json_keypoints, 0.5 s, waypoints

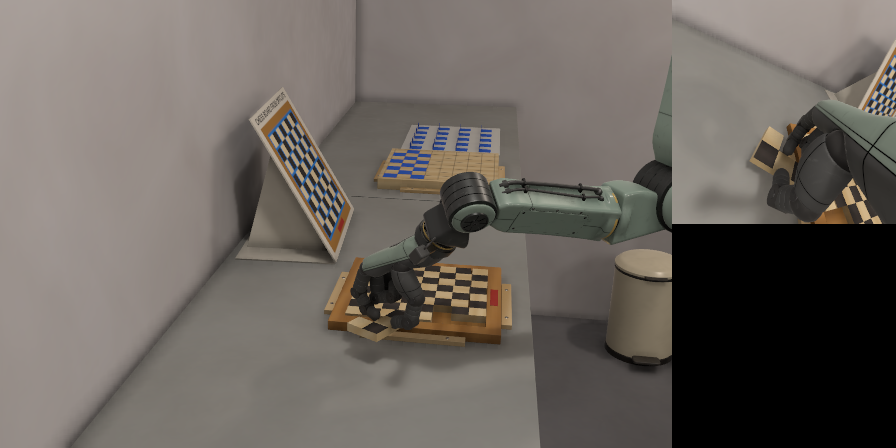R 416 333 55, 2 2 -100, 100 -2 2, 12, tips 22 34 130, 24 76 131, 8 54 76, -14 52 67. Base. Camera -308 1290 660, 62 -71 -34, -76 -66 0
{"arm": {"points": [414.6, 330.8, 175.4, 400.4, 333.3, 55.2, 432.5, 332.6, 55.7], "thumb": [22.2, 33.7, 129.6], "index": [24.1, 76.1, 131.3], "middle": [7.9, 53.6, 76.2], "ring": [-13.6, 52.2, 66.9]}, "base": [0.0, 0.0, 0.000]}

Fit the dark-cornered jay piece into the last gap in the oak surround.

{"arm": {"points": [388.5, 233.9, 173.9, 382.1, 240.9, 53.9, 397.6, 228.2, 54.0], "thumb": [24.2, 49.0, 122.4], "index": [26.4, 61.2, 123.9], "middle": [7.9, 53.2, 76.4], "ring": [-13.6, 52.3, 66.9]}, "base": [0.1, 0.0, 0.000]}
